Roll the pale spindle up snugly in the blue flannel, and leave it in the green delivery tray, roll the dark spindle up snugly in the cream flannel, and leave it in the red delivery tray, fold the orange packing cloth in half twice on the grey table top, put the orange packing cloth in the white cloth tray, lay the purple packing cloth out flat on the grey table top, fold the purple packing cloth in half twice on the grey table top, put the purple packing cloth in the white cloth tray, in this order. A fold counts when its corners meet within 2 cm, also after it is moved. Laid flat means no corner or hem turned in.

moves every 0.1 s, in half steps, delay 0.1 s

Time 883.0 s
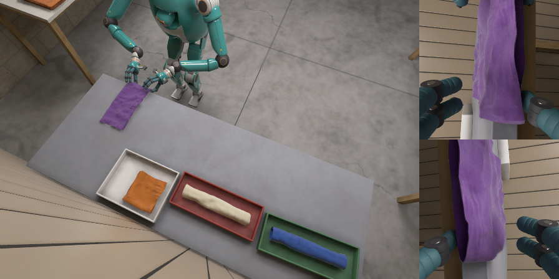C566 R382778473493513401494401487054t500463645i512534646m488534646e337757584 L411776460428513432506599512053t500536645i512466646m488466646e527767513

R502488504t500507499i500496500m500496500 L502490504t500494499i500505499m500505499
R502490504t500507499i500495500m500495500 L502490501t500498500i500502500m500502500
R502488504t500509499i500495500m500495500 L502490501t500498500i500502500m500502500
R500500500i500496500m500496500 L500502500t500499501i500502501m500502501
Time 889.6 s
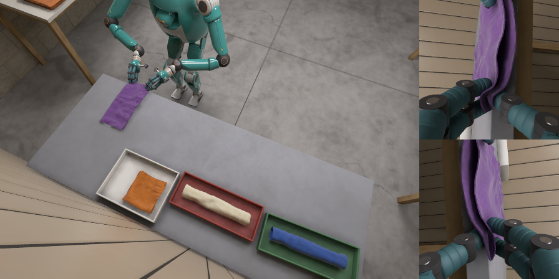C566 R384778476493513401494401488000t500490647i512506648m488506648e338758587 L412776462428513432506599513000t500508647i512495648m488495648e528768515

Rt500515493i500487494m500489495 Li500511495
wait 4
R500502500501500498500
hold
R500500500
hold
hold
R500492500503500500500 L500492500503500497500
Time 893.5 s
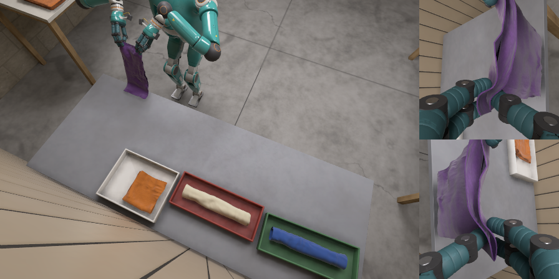C566 R388710483504565424470428437000t500491647i512506648m488506648e326702559 L415708470439565455530572563000t500507647i512495648m488495648e508713475

R502478504504500498500 L502478504
R503490503 L500490503501500498500
hold
R500500500
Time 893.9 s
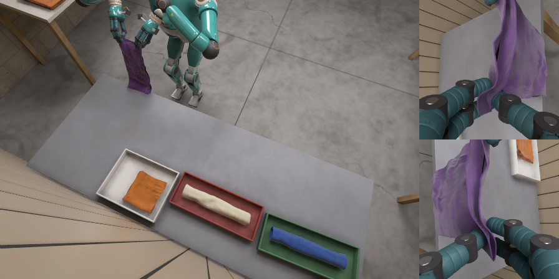C566 R388705484505567426469431435000t500491647i512506648m488506648e327699558 L416703471440567457531570565000t500507647i512495648m488495648e506709474

hold
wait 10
R500498503 L502498501
R502496504 L502496504
R503494505502500501500 L502494507
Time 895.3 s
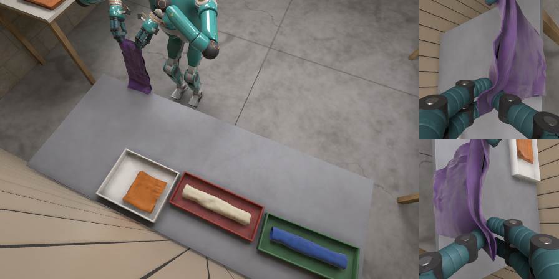C566 R388705485505567426469431435000t500491647i512506648m488506648e326699558 L416703471440568457531569565000t500507647i512495648m488495648e506709474

R504494508503500500500 L504492508503500500500
R502492510 L505490509e503486500
R504490511 L507490511e508480499
R506488512501500498500 L506490512e511476499
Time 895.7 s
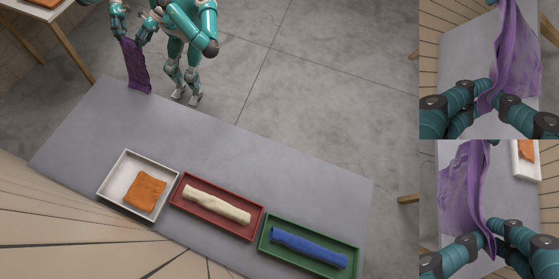C566 R389703486505568427469431434000t500491647i512506648m488506648e327698558 L417701473440568458531568566000t500507647i512495648m488495648e506708474

R506490512 L507490511503500500500e507476501
R502488510503500500500 L505490509e504482501
R501492508 L504492508
R502496507 L503494505501500498500
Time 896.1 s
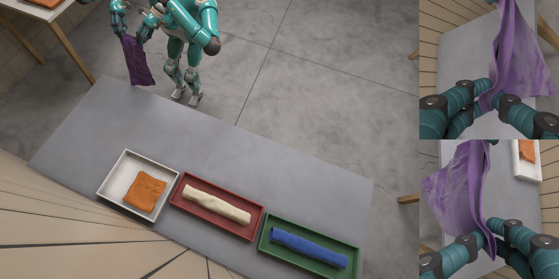C566 R390701489505569428469432433000t500491647i512506648m488506648e327696558 L418699475440569458531568567000t500507647i512495648m488495648e508703474

R503496505 L503494505
hold
hold
hold
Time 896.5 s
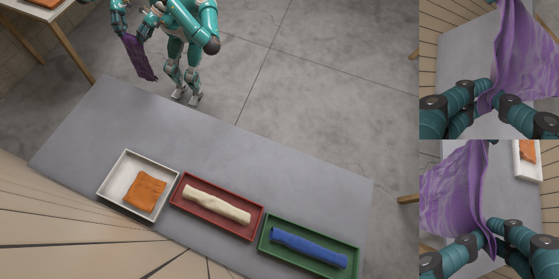C566 R390700490505569428469433433000t500491647i512506648m488506648e327695557 L419698476441569459532567567000t500507647i512495648m488495648e507702474

hold
hold
hold
hold
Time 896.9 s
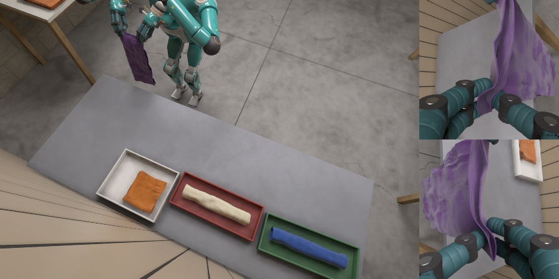C566 R390700490505569428469433433000t500491647i512506648m488506648e327695557 L419698476441569459532567567000t500507647i512495648m488495648e507702474

hold
hold
hold
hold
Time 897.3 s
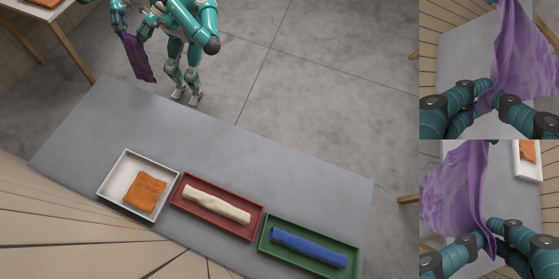C566 R390700490505569428469433433000t500491647i512506648m488506648e327695557 L419698476441569459532567567000t500507647i512495648m488495648e507702474

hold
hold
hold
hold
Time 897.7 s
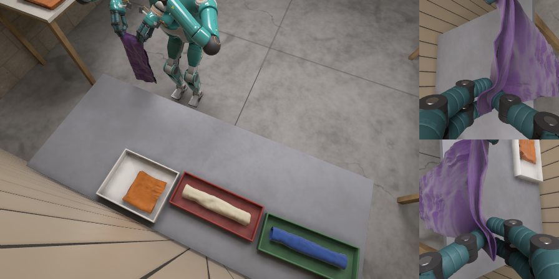C566 R390700490505569428469433433000t500491647i512506648m488506648e327695557 L419698476441569459532567567000t500507647i512495648m488495648e507702474

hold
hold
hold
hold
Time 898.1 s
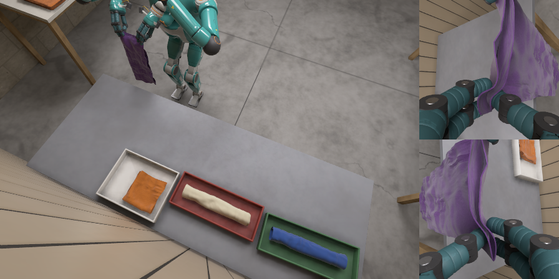C566 R390700490505569428469433433000t500491647i512506648m488506648e327695557 L419698476441569459532567567000t500507647i512495648m488495648e507702474

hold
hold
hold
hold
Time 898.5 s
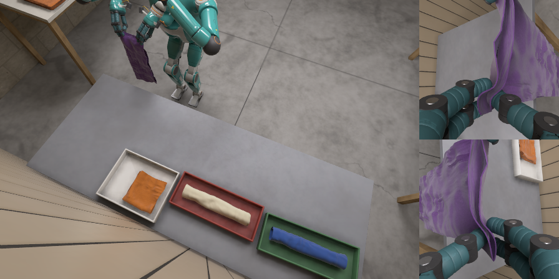C566 R390700490505569428469433433000t500491647i512506648m488506648e327695557 L419698476441569459532567567000t500507647i512495648m488495648e507702474

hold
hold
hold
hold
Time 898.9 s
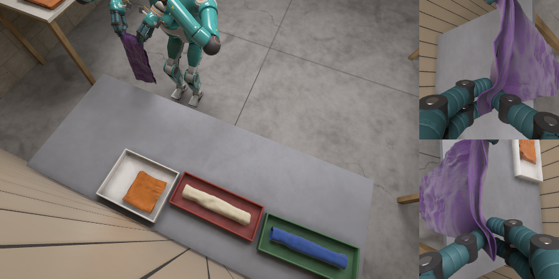C566 R390700490505569428469433433000t500491647i512506648m488506648e327695557 L419698476441569459532567567000t500507647i512495648m488495648e507702474

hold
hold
R498508499 L498508499
R498516499 L500516497
R498528496 L498528496499500502500
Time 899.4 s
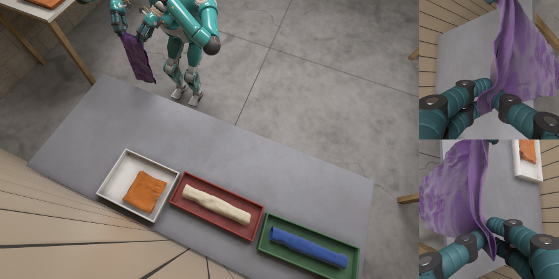C566 R390701490505569428469433433000t500491647i512506648m488506648e327695557 L419699476441569459532567567000t500507647i512495648m488495648e507702474

R498536493498500499500 L498536493
R496542489497500500500 L496540492499500502500
R494540488 L494540488
R494530485497500500500 L493532484497500500500
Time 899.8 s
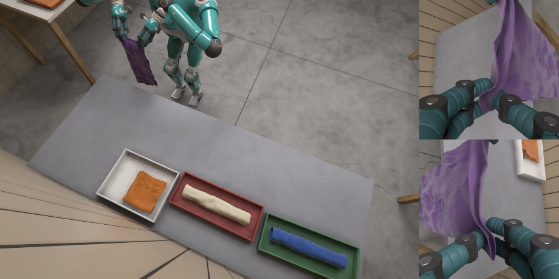C566 R390707489506569428469432433000t500491647i512506648m488506648e326700559 L418705475440569458531568567000t500507647i512495648m488495648e510707474

R491520482497500500500 L491520482496500502500
R489510478 L489510478
R487502474 L487504474
R487498469497500500500 L485498470
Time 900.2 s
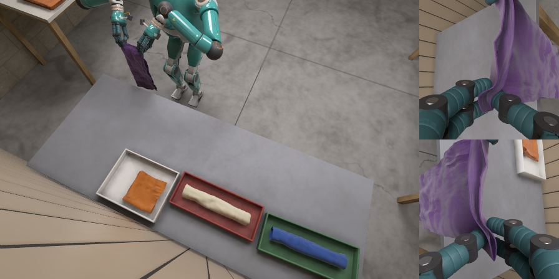C566 R388713485505567426469431435000t500491647i512506648m488506648e326704560 L416711470440567457530569565000t500507647i512495648m488495648e511711475

R484496466 L484496466499500502500
R483496463 L482496462
R481496459 L481496459
R481496459 L480496461
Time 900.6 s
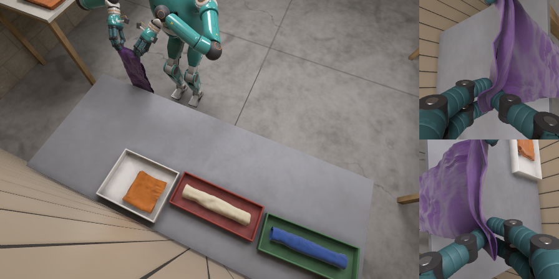C566 R385712477505567426469430435000t500491647i512506648m488506648e326705559 L413710463440567456530570565000t500507647i512495648m488495648e509712475

R481496459 L480496461497500500500
R482498462499500502500 L480498461
R482498462 L482500462
R482500462 L482500462
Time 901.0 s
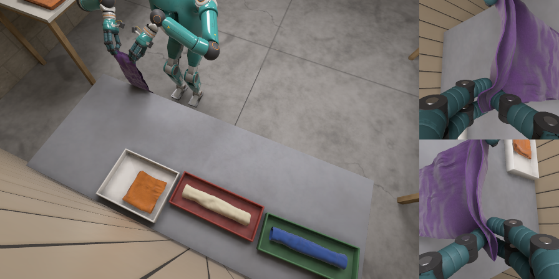C566 R381712469505567426469430435000t500491646i512506648m488505648e328705556 L409709455439566456530570564000t500507647i512495648m488495648e506711474

R483502463 L483502463
R483504463e506496492 L483504463
R483504463 L483504463
R483506463 L482506465
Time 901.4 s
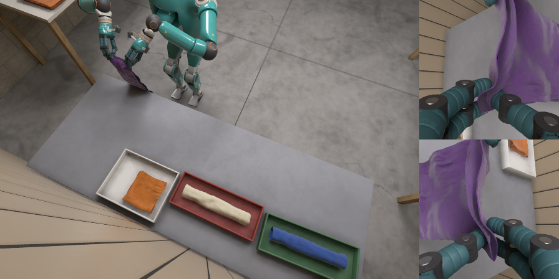C566 R377712460504566425470430436000t500491646i512506648m488505648e329705554 L405710446439566456530571564000t500507647i512495648m488495648e503711474

R483508463 L482508465
R485508465 L484508466
R484508466 L484510466
R485512467497500500500 L485514467499500502500
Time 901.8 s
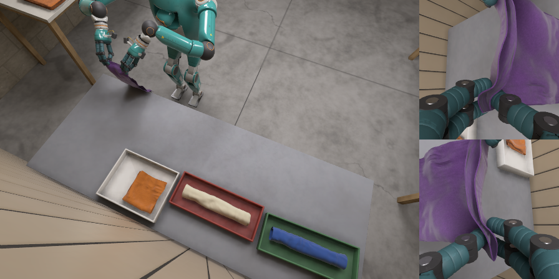C566 R373714453504566425470430436000t500491646i512506648m488505648e332705552 L401711439439566456530571564000t500507647i512495648m488495648e500711474

R485518467 L485516467
R485524467 L485522467
R485524467 L484524469
R485524470 L485526470497500500500
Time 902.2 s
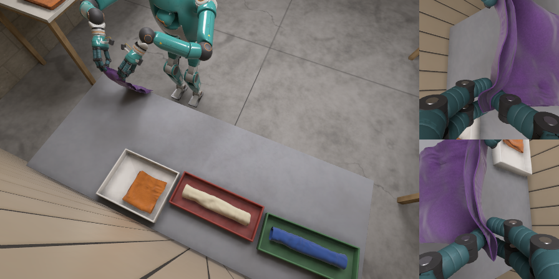C566 R369717445504566425470429436000t500491646i512506648m488505648e334707550 L398715431439566456530571564000t500507647i512495648m488495648e497713474

R485526470497500500500 L487526472
R487526472 L487526472499500502500
R487526474 L486526473
R487526474499502502500 L487526474
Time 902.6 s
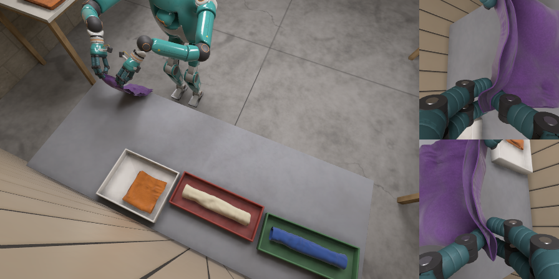C566 R367722440504565424470428437000t500491646i512506648m488505648e336709548 L395720426439565455530572563000t500507647i512495648m488495648e494715475

R489528476 L488528477499500502500
R490530477 L489530476
R490530477497500500500 L489532478497500500500
R491530480 L489528481
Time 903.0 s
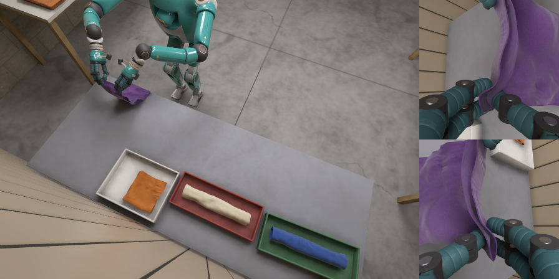C566 R364729434503565424470428438000t500491646i512506648m488505648e339712546 L392727420438564455529572563000t500507647i512495648m488495648e491717476

R491526482 L493526484
R494520488 L494518488
R496514492 L496514492
R498506496
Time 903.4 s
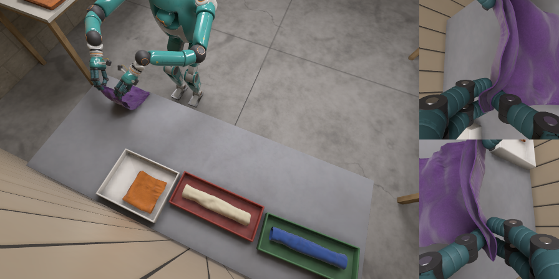C566 R362734430503564423470427438000t500491646i512506648m488505648e341714544 L390732416438564454529573562000t500507647i512495648m488495648e489719476

L498502499
hold
R500500500 L500500500
hold
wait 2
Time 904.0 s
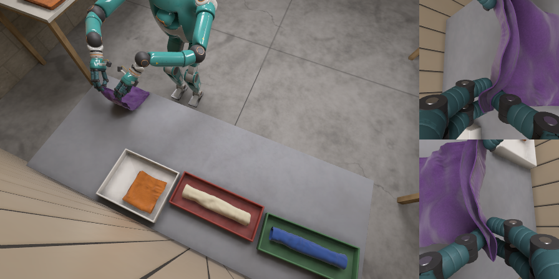C566 R362736429503564423470427438000t500491646i512506648m488505648e341715544 L390733415438564454529573562000t500507647i512495648m488495648e488719477

R498500493 L498500493
R494500488 L494500488
R493500487499498502500 L493500489
R496502492 L495502493499500502500
R502510501499500502500e495502503 L500512503496500502500e511504499
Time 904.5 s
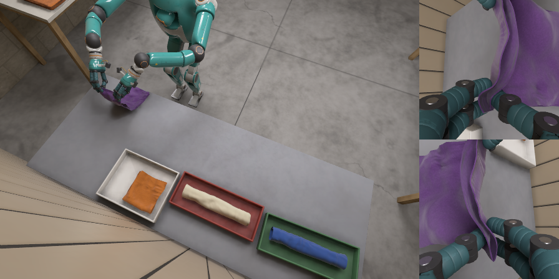C566 R361736427503564423471427438000t500491646i512506648m488505648e342714543 L389733413438564454529573562000t500507647i512495648m488495648e487719477

R506520512496500502500e487510513 L507522513e523514500
R509530520 L512528520496500502500
R511532527497500500500 L513530526
R513530526496500502500 L513530526499500502500
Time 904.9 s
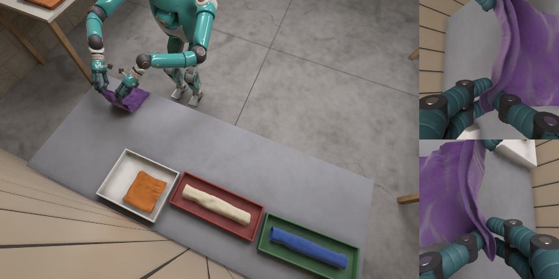C566 R362739429503562422472425440000t500491646i512506648m488505648e340716545 L390737416438562452528575560000t500507647i512495648m488495648e490721477

R511524524496500502500 L511524524497500503500
R511522524496500502500 L511522524496500502500
R511520524 L512522523496500502500
R511520524496500502500 L513520526496500502500
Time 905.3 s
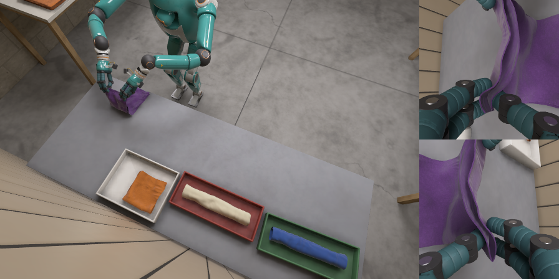C566 R365745435502560420473423442000t500491646i512506648m488505648e337722550 L393743421437560451527577558000t500507647i512495648m488495648e496727478

R510520526 L513520526
R511520527496500502500 L511520527496500502500
R511518527496500502500 L514520527496500502500
R514520527496500502500 L514520527496500502500
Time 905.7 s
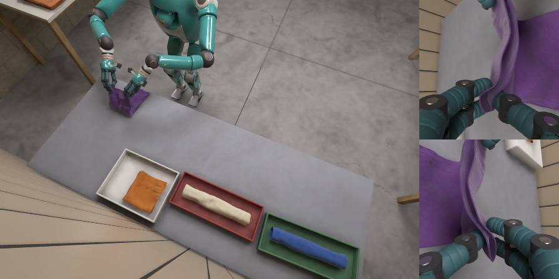C566 R367749440501558418474421444000t500491646i512506648m488505648e335726554 L395747427436558449526579556000t500507647i512495648m488495648e501732480

R513518526496500502500 L513518526496500502500
R511518527496500502500 L511518527496500502500
R511518527496500502500 L513518528496500502500
R511520527496500502500 L513518528496500502500
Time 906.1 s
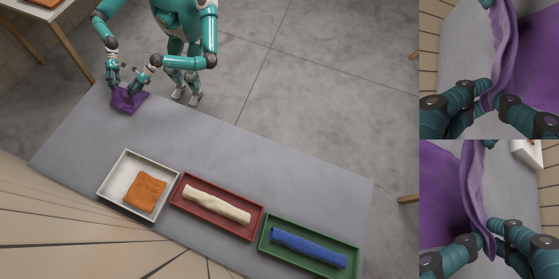C566 R370753446501556417475420446000t500491646i512506648m488505648e334731559 L398751432435555447525580554000t500507647i512495648m488495648e506737482

R511518527496500502500e494516521 L514518527496500502500
R511518527495500503500e494516521 L513516526495500503500
R513516526495500503500 L513516526495500503500
R513516526496500502500 L513516526496500502500e520514511
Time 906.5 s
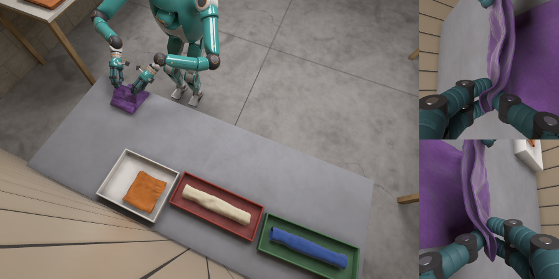C566 R372757452500552415476417449000t500491646i512506648m488505648e332735564 L401755438434552445524583551000t500507647i512495648m488495648e510742485

R511512522497500500500 L511512522496500502500
R507510516497500500500 L507510516
R507508511 L504508511
L501502506
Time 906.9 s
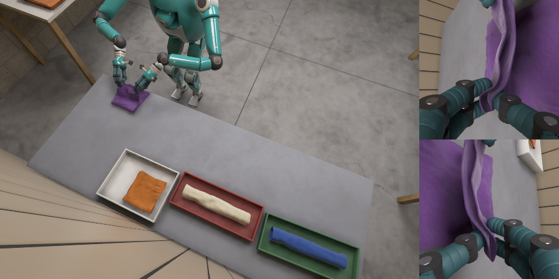C566 R375760457499550413477416451000t500491646i512506648m488505648e332739567 L403758443434550444523585548000t500507647i512495648m488495648e514745488

hold
hold
R499500502
R500500503499500502500 L502502501
R502502504 L503502503497500500500
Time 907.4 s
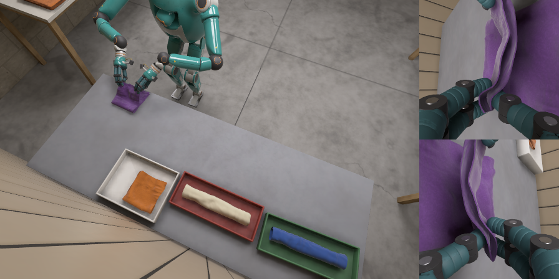C566 R375760457499550413477416452000t500491646i512506648m488505648e332740568 L403758444434550444523585548000t500507647i512495648m488495648e514745488

R506506505497500500500 L506504505
R508508509497500500500 L508508509497500503500
R510508513496502502500 L508510512496500502500
R510510513496502502500 L510510513496500502500
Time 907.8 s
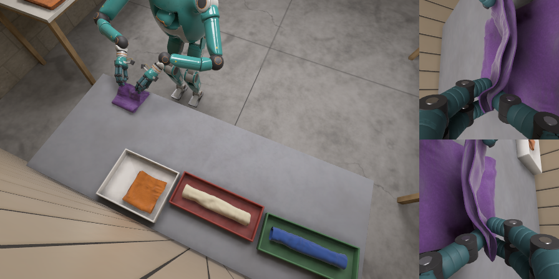C566 R376761459499548413478415453000t500491646i512506648m488505648e333742569 L404759445433548443522586547000t500507647i512495648m488495648e516747489

R510512513496500502500 L510512513496500502500
R510514513495500503500 L511514512496500502500
R510516513495500503500 L511516512496500502500
R510516510496500502500 L510516510495500503500
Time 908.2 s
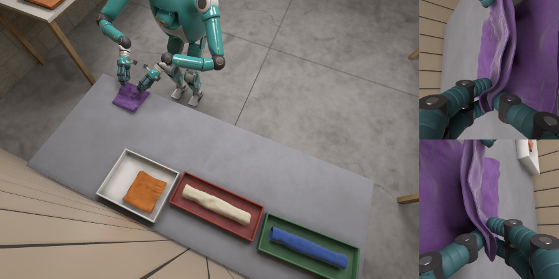C566 R378764462497545411479413456000t500491646i512506648m488505648e334745571 L407762448433546442521587544000t500507647i512495648m488495648e518750492

R508516509496500502500 L507516511495500503500
R508516509496500502500 L507516511496500502500
R507516508495500503500 L507516508496500502500
R507518508493500502500e506514512 L508518506493500502500
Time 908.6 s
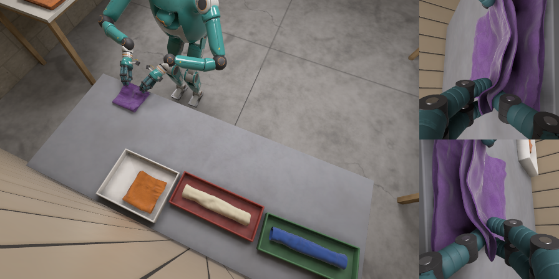C566 R380767464497543410481411459000t500491646i512506648m488505648e336749574 L408765450432542440519589541000t500507647i512495648m488495648e521753496

R505520507 L505520507
R503518505496502502500 L503518505496500502500
R502514504496502502500 L503514503496500502500
R502510504496500502500 L503510503
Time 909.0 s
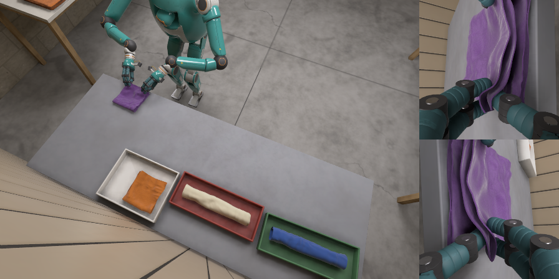C566 R381771465496539408482409462000t500491646i512506648m488505648e337753576 L410769451431539439518591538000t500507647i512495648m488495648e523757499

R502506501 L502506501499500502500
hold
hold
hold
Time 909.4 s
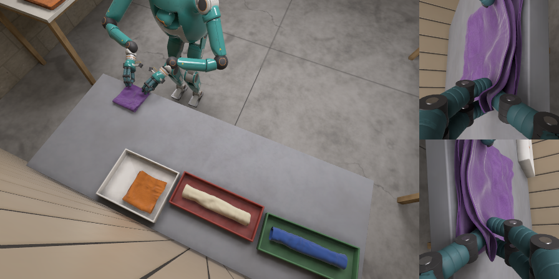C566 R382772466496537407483408464000t500491646i512506648m488505648e338754577 L410770451431538438517591536000t500507647i512495648m488495648e523758501

hold
R498498499m500490495 L498498499t500486493
R498496499t500510495i500492495m500494496 L498496499t500490495i500507496m500507496
R498496499t500504498i500498497m500499498 L498494499t500496498i500502498m500502498
R498494499t500495499i500506498m500507499 L500494497t500506499i500493499m500493499
R500494497t500498500i500503499m500503500 L500494497t500502499i500498499m500498499
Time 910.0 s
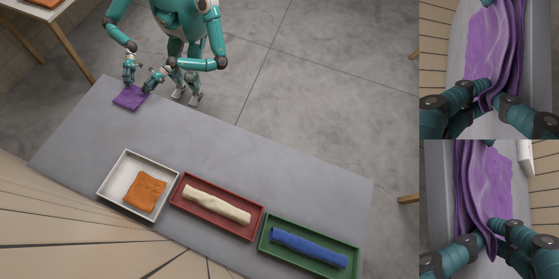C566 R382772466496537407483408464000t500492646i512507648m488506647e338754577 L410770451431538438517591537000t500507646i512494647m488494647e523758501

R500494497t500491500i500509499m500509500 L498494496t500510499i500490499m500490499
R500494497503500500500t500496500i500505500m500505500 L497492497t500504500i500496500m500496500
R498494499t500494500i500507500m500507500 L500494497t500507500i500493500m500493500
R498496499m500504500 L500496497
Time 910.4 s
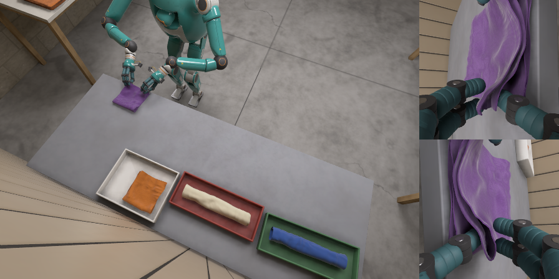C566 R381771465495538408483409463011t500485646i512513646m488513647e337753576 L409768451431538438517592536010t500515645i512487646m488487646e523757500

Rt500497500m500503500 L498498499t500504500i500496500m500496500
Rt500498500m500502500 L498498499
R500498500i500501500 L500498500
Li500499500
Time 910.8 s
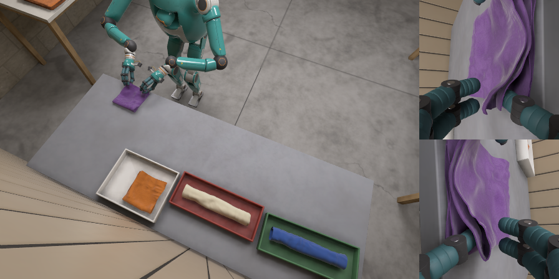C566 R381770465496539408483409463019t500481646i512517646m488517647e337753576 L409767450431538438517592536019t500519645i512483646m488483646e522757499

hold
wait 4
R502500501 L500500503501498498500e501496496
R502500504 L503500505m500499500
R502500510501498498500 L505500507503500500500
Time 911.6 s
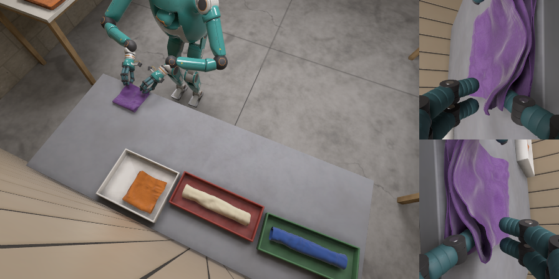C566 R381770465495539408483409463020t500481646i512518646m488518647e337752576 L409767450431538438517591537020t500519645i512482646m488482646e522756499

R503500513t500499500i500501500m500501500 L507500511t500501500i500499500
R504498514503500497500 L507498513504500498500
R506498515504500498500i500501500 L510500513i500499500m500499500
R506498515505500497500 L510498513505500497500
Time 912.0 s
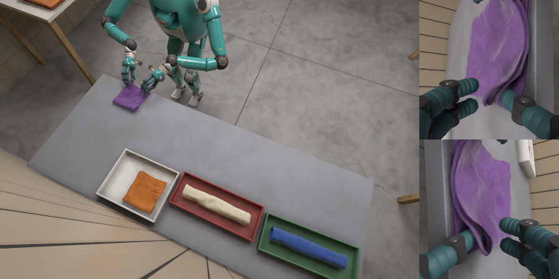C566 R382770467497540408482409462021t500480646i512518646m488519647e336753577 L411767453432540439518590539021t500520645i512482646m488482646e524756499

R506498515507500498500 L509498515507500495500
R506496515508500496500 L507496516508500496500
R507496516508500496500t500499500i500501500m500501500 L507498516508500496500t500501500i500499500m500499500
R506496515508500496500 L507496513508500496500
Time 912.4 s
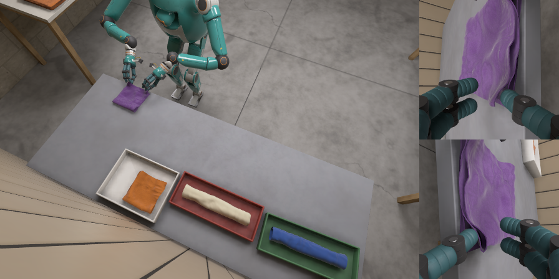C566 R383769471498544410480412457022t500480646i512519646m488519647e335752578 L413767456433544441520588543022t500520645i512481646m488481646e525755499

R504496511507500498500 L507496511508500496500
R504496508505500497500 L505496507505500497500
R503498505504500498500e494490495 L502496504
L500498503501500498500
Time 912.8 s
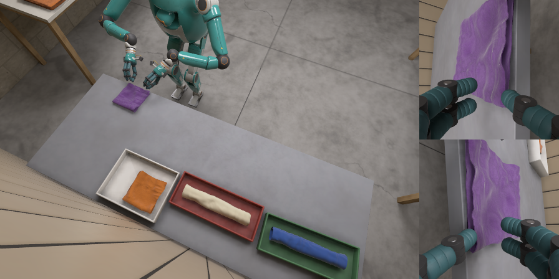C566 R385768473498548412478414453023t500479646i512520647m488520647e335750577 L414766458434549443522585547024t500521645i512480647m488480646e525753497

hold
hold
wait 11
R501498498501500498500 L504498498502500501500
R501494496504500498500t500501500m500499500 L507496498503500500500t500499500
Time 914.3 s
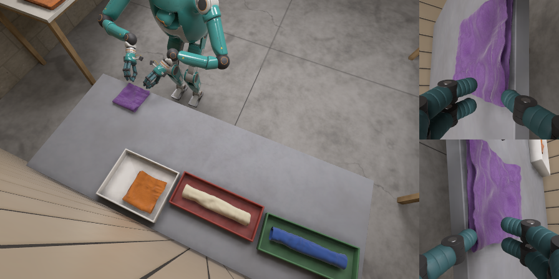C566 R385768474499549413477415452023t500479646i512520647m488520647e334749577 L414766459434550443523585548024t500521645i512480647m488480646e525753497

R502490491508500496500i500499500 L511494493504500498500t500496499i500503499m500503499
R504488488509500495500i500499500 L513490490505502497500t500498500i500502500m500503500
R504484485512500494500t500504499i500497499m500497499 L517488488507502498500t500498500i500502500m500502500
R504482485512498494500t500503500i500497500m500497500 L519488489508500496500i500502501m500502501
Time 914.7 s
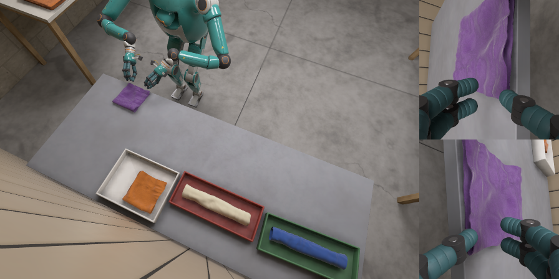C566 R385767472500553415475418448022t500480646i512519647m488519647e334747574 L416765457435552445524583550020t500519645i512482646m488482646e527750496

R504484485512500494500t500503499m500498499 L519490489508500496500t500498500i500501500m500501500e514472486
R503486487511500496500t500501500m500499500 L515490491507502498500t500494498i500504499m500504499e514472486
R503488490508500496500t500502500i500499500m500498500 L512492492504500498500t500499500i500502500m500501500
R502492494505500497500t500499500i500501500m500501500 L508494493504500498500i500501500
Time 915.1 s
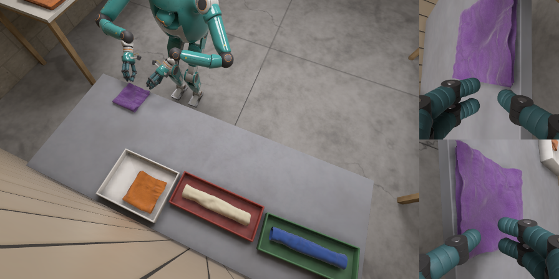C566 R386763469502560420472424441016t500483645i512517646m488516646e334743568 L420762455435556449526580555015t500516645i512484646m488484646e530745493

R503496497t500499500i500499500m500500501
L501498498500500500500i500499500
Ri500499500
hold
